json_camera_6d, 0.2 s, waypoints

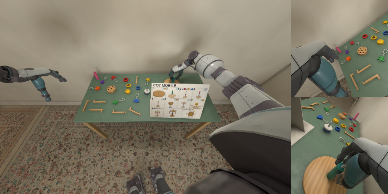R 291 -188 973, -1 59 81, -100 -6 4, 23, tips 20 39 153, 35 86 155, 8 79 154. L -511 -49 552, 0 58 81, -5 81 -58, 119, tips 22 14 152, 30 -130 154, 6 -130 154. Base. Head -20 54. Camera 777, 0 -59 -81
{"right": {"position": [0.291, -0.188, 0.973], "rotation": [-0.073, 0.808, -0.584, -0.997, -0.064, 0.035], "gripper": 0.023, "thumb": [0.020, 0.039, 0.153], "index": [0.035, 0.086, 0.155], "middle": [0.008, 0.079, 0.154]}, "left": {"position": [-0.511, -0.049, 0.552], "rotation": [0.999, 0.045, -0.026, -0.052, 0.811, -0.582], "gripper": 0.119, "thumb": [0.022, 0.014, 0.152], "index": [0.030, -0.130, 0.154], "middle": [0.006, -0.130, 0.154]}, "base": [0.000, 0.000, 0.000], "head": [-0.347, 0.944]}

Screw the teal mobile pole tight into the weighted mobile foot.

{"right": {"position": [0.289, -0.188, 0.973], "rotation": [0.145, 0.802, -0.580, -0.989, 0.117, -0.085], "gripper": 0.022, "thumb": [0.021, 0.037, 0.154], "index": [0.034, 0.080, 0.155], "middle": [0.009, 0.078, 0.154]}, "left": {"position": [-0.511, -0.048, 0.553], "rotation": [0.999, 0.044, -0.027, -0.052, 0.811, -0.582], "gripper": 0.119, "thumb": [0.022, 0.014, 0.152], "index": [0.030, -0.130, 0.154], "middle": [0.006, -0.130, 0.154]}, "base": [0.000, 0.000, 0.000], "head": [-0.347, 0.944]}
